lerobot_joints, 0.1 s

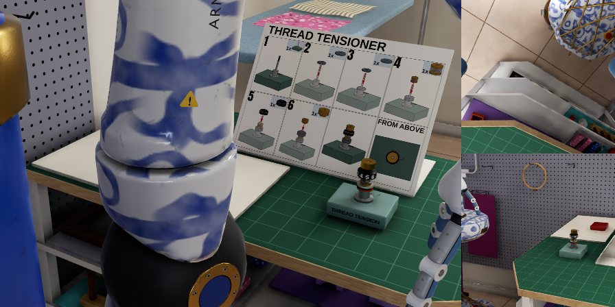R joints 25 -2 -20 132 -1 51 -135, 267 -214 194, 0 0 -100, 0 100 0, 142, tips 0 -82 147, 71 41 147, -71 41 147. Torso joints 445. Base. Camera -259 -201 551, 82 39 -42, 45 -90 2
{"j1.pos": 25.1, "j2.pos": -2.2, "j3.pos": -20.4, "j4.pos": 131.6, "j5.pos": -0.9, "j6.pos": 50.5, "j7.pos": -134.9, "grip.pos": 100, "thumb_x.pos": 0.0, "thumb_y.pos": -81.8, "thumb_z.pos": 146.7, "index_x.pos": 70.7, "index_y.pos": 40.8, "index_z.pos": 146.8, "middle_x.pos": -70.7, "middle_y.pos": 40.8, "middle_z.pos": 146.8, "t1.pos": 444.8, "forward.pos": 0.0, "left.pos": 0.0, "turn_left.pos": 0.0}

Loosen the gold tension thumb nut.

{"j1.pos": 25.0, "j2.pos": -2.2, "j3.pos": -20.2, "j4.pos": 131.6, "j5.pos": -1.1, "j6.pos": 50.5, "j7.pos": -134.6, "grip.pos": 100, "thumb_x.pos": 0.0, "thumb_y.pos": -81.8, "thumb_z.pos": 146.7, "index_x.pos": 70.7, "index_y.pos": 40.8, "index_z.pos": 146.8, "middle_x.pos": -70.7, "middle_y.pos": 40.8, "middle_z.pos": 146.8, "t1.pos": 444.8, "forward.pos": 16.9, "left.pos": 35.1, "turn_left.pos": -0.5}
